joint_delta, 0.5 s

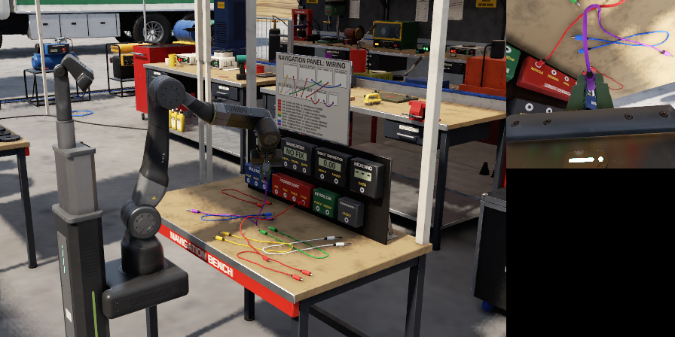R joints 13 21 80 32 70 -79, 544 -56 215, 29 45 -85, -84 55 1, 12. Torso joints 339. Base. Camera -794 -1802 878, 57 77 -28, 81 -59 0

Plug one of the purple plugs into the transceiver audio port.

R585577475474341672488 B500500500
